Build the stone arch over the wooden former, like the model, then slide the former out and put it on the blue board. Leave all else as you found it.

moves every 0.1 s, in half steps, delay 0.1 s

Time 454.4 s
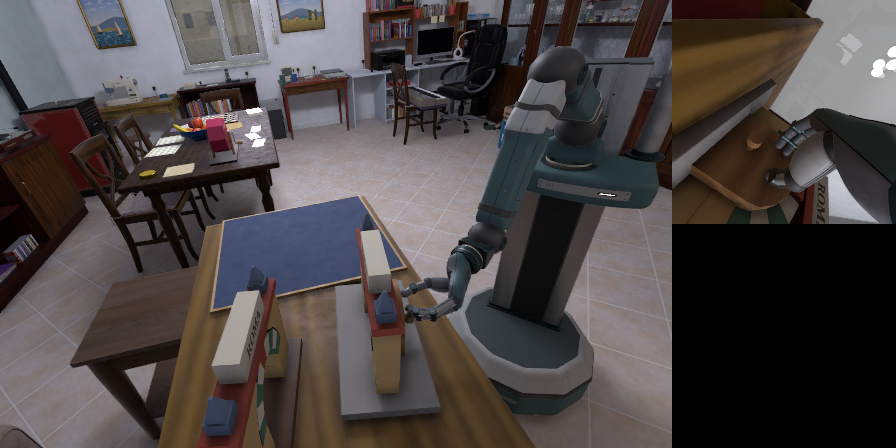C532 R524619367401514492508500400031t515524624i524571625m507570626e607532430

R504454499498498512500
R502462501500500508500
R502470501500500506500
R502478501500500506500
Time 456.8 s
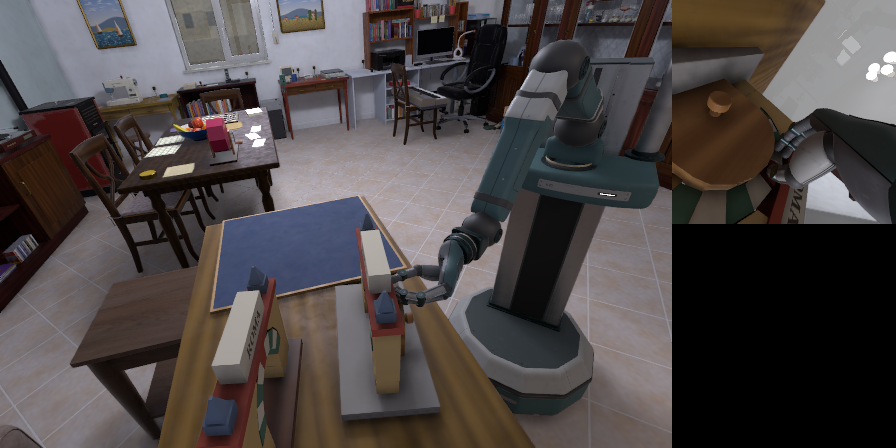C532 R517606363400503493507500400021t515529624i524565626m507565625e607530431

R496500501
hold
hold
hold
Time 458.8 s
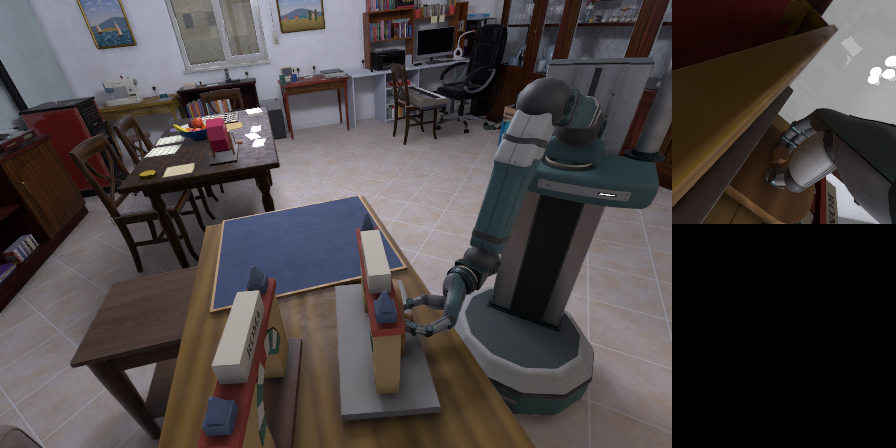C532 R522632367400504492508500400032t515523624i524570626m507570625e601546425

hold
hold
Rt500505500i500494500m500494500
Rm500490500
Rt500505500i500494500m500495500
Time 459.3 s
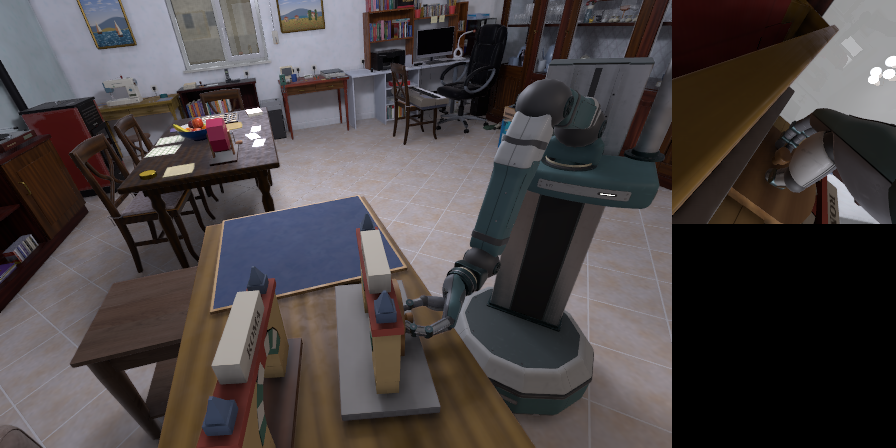C532 R522632367400504492508500400027t515525624i524567626m507568625e601546425

Rt500504500i500494500m500495500
Rt500504500
Rt500504500m500497500
Rt500501500i500498499m500499500
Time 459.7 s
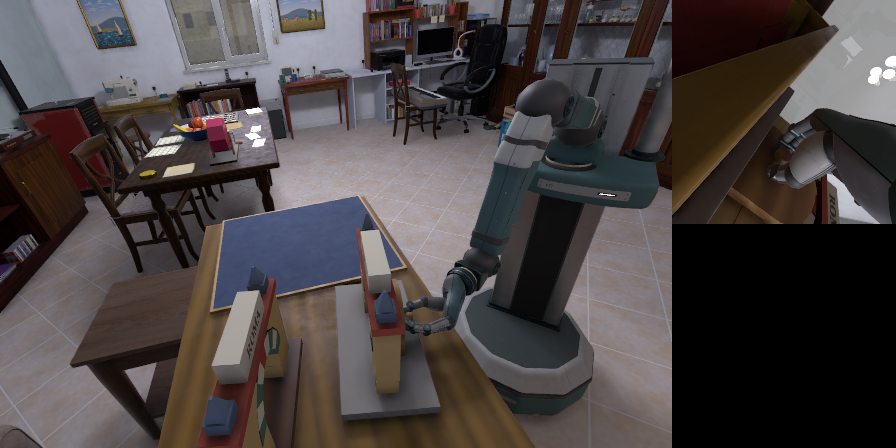C532 R522632367400504492508500400016t515530624i524561626m507561625e601546425

Rt500505499i500497499m500497499
Rt500502500i500500499m500499500
R502500501t500501500i500499500
R506500502t500503499i499498499m500499499
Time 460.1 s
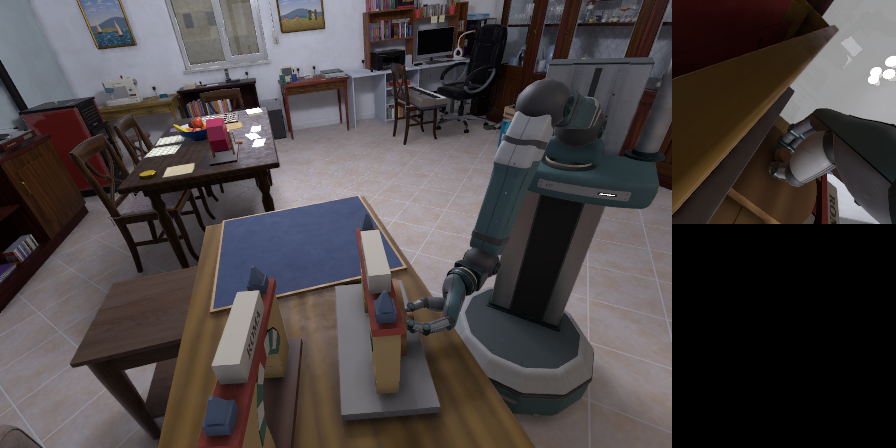C532 R522632367400504492508500400011t515533624i524559625m507559625e601546425

R508498500t500505498i499496499m500498499
R508498500t500504499i499497499
R510498501500498500500
R513500500t500504499i500497499
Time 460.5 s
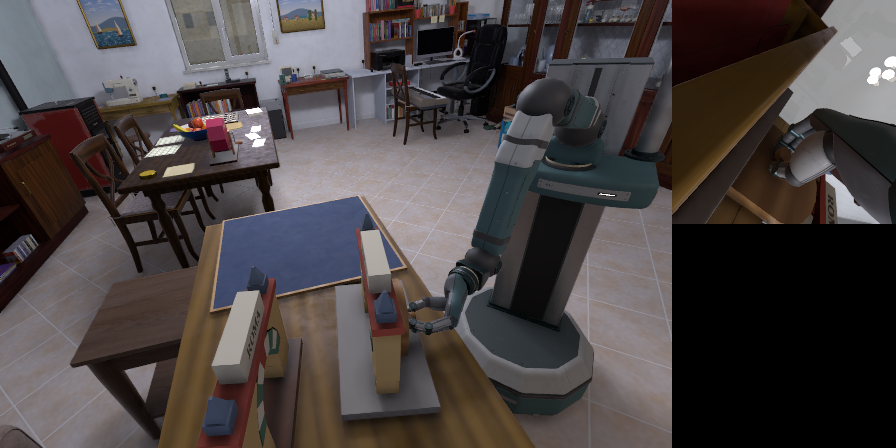C532 R524632367400504492508500400009t515534624i524559625m507558624e602546425

R513500500
R512500502t500503499
R514498502t500502500i499498500
R512498502500498500500t500501500
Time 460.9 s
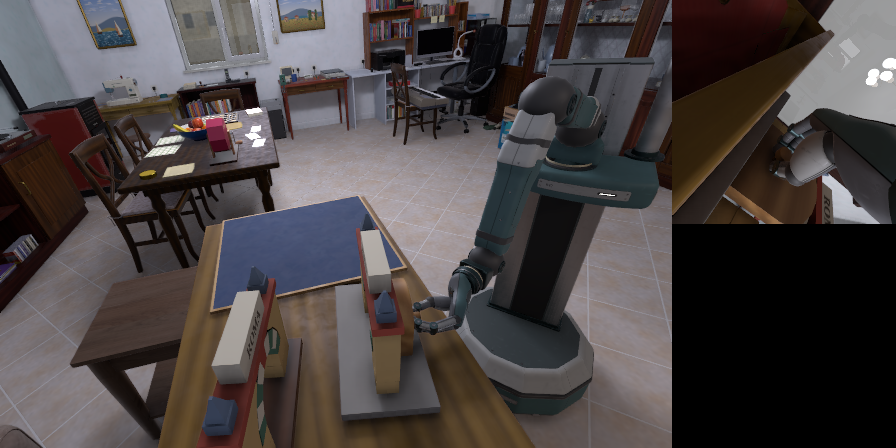C532 R526632367400504491509500400009t515535624i524559625m507558624e602545425

R512498502
R512500502t500501500m500501501
R510500501t499500500
R508500500i500499500
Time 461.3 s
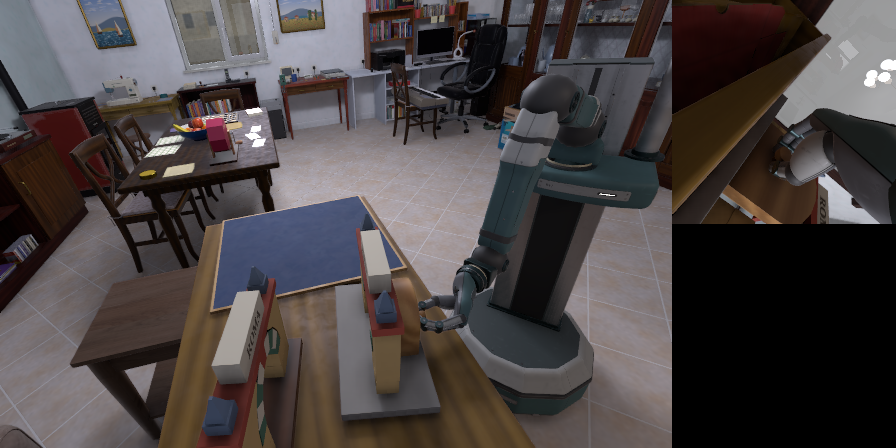C532 R529632367401504490510500401010t515534624i523559626m507558625e603544425

R508500500500498500500
R508498500t500499500
R506498500
hold
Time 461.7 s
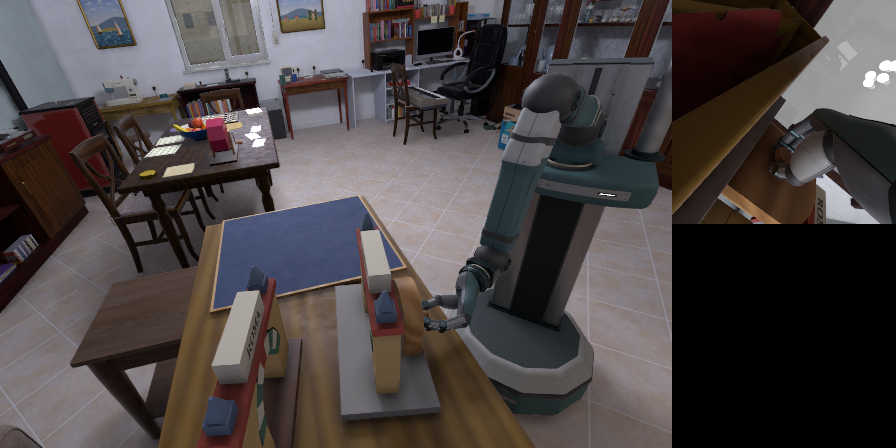C532 R530632367401504489511500401011t515533624i524560626m507559625e604544424

Rm500501500
hold
Rt501503499i500499499m500500499
Rt501509498i500496499m499497499
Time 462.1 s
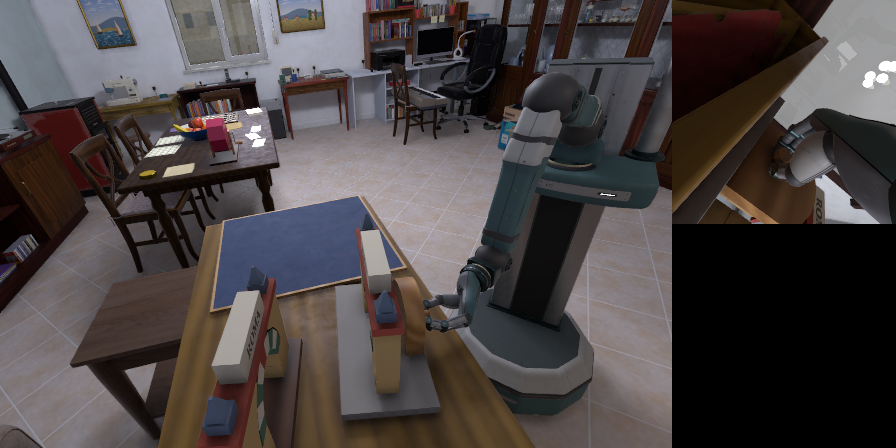C532 R531632367401504489511500401012t515532624i524559626m507559625e604544424

Rt502516495i499493497m499493497
Rt502520493i498490496m499491496
Rt502517494i498489496
R503494503499500502500t501510497i498491497m500497499
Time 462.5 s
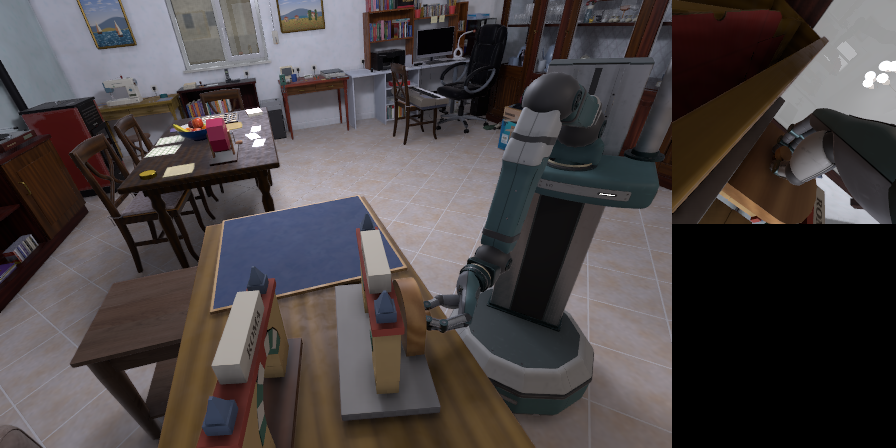C532 R531632367401504489511500401005t515537623i524559625m506555623e604544424

R508486509501500504500
R511478518500500506500t501511496
R513474527498502506500t502513495i498490496m500496498
R514474538498502506500t502515494i498489496m500495497
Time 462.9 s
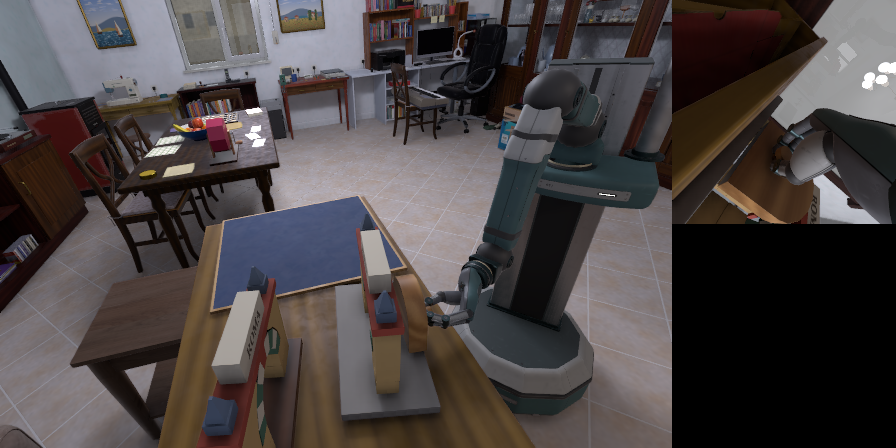C532 R533629370401501490510500401005t515537623i524559625m506555624e605540426

R515478546500504506500t502516494i498488496
R514482558501506504500m500494497
R511484568499508504500i497489496
R508486578499510504500
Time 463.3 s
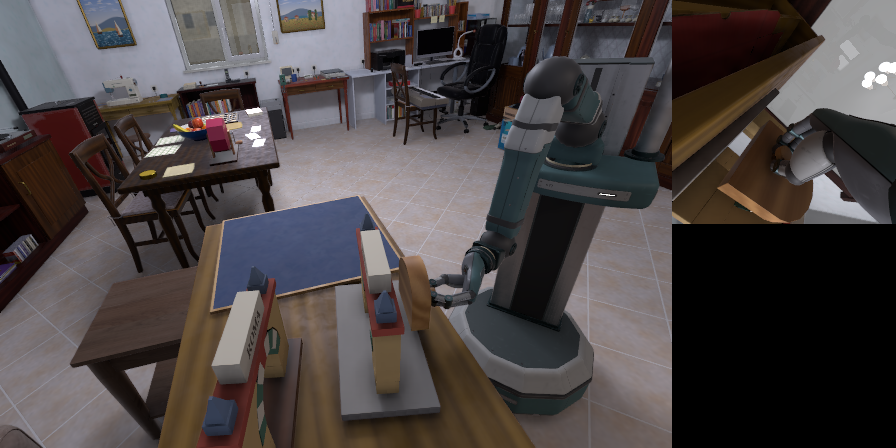C532 R536624381400498493507501400004t515537623i525558625m506555624e604535430

R504488583499512504500
R500492585499514504500
R495494588501514504500
R486496588501516502500
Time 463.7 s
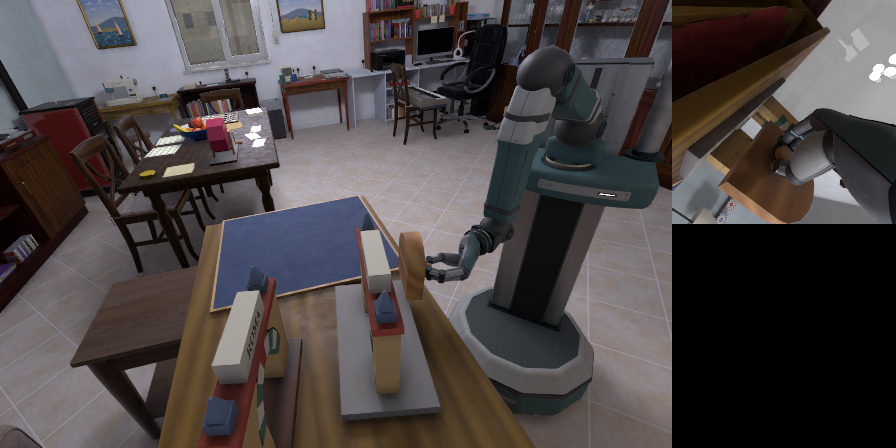C532 R537622397400496501499500400004t515537623i524558625m506555623e603533435

R481498586499518502500
R475498582499518502500
R468500578499518502500
R464500571499516502500
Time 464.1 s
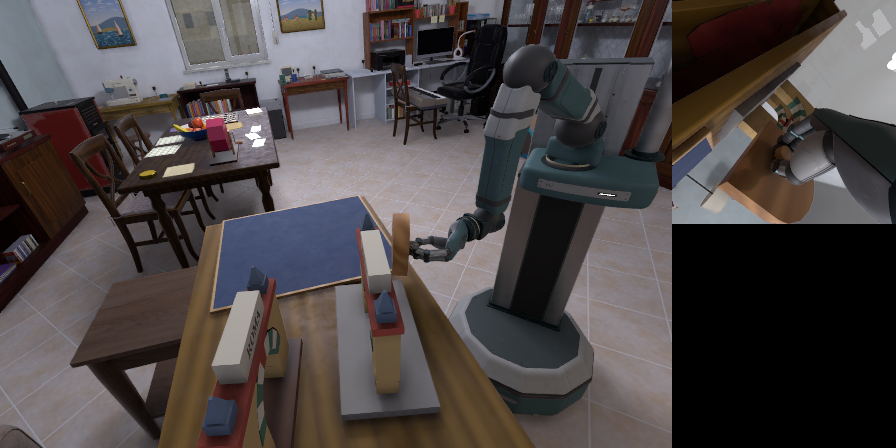C532 R534622415401495513487500401004t515537623i524558625m506555623e598532442

R463502562500516500500
R459504554500514500500
R458504548500512500500
R459508540502510501500
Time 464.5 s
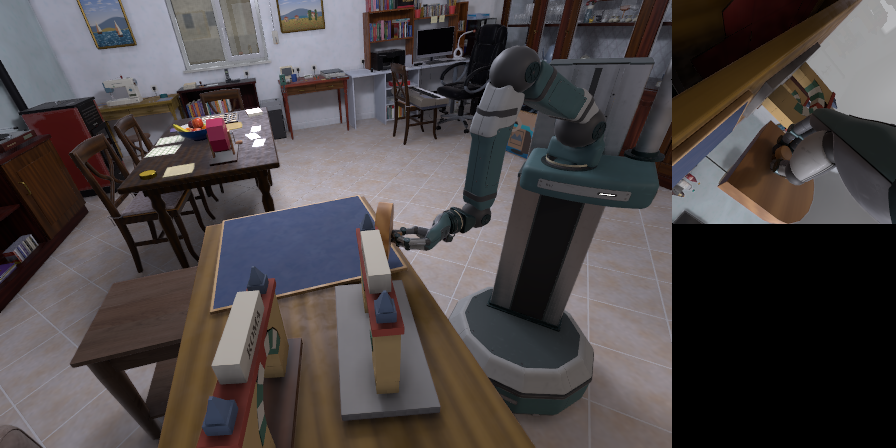C532 R526623429403495524476500403004t515537623i524558625m506555623e594533449

R461508532502508501500
R463512525500508500500
R467516519
R473518513499504502500
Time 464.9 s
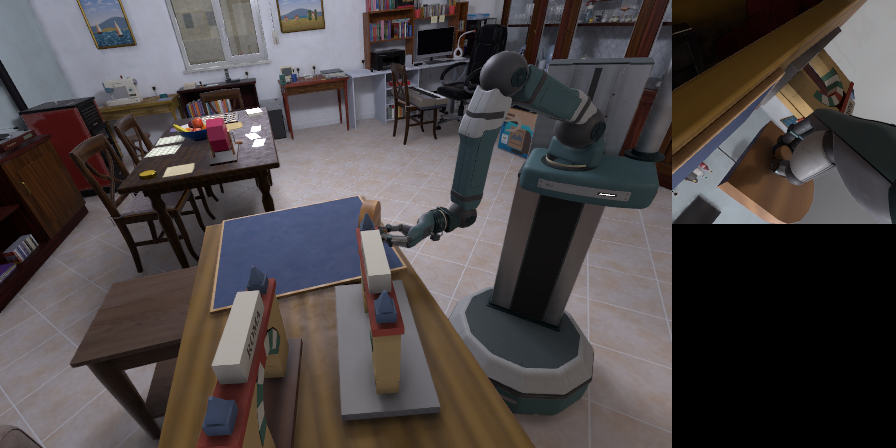C532 R517625436405495530470501405004t515537623i524558625m506555623e591536453

R481520509
R488520505500502500500
R496518501
R498510499
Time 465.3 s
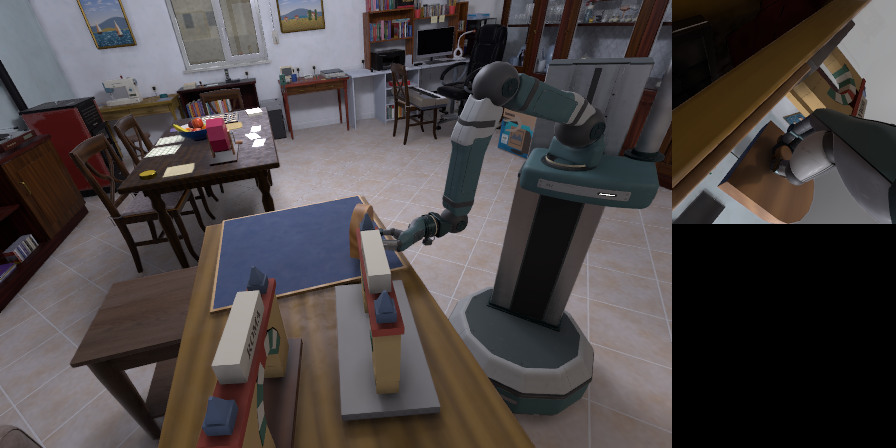C532 R512629439406495533467500405004t515537623i524558625m506555623e588541454

hold
hold
hold
hold
R500502500498500499500
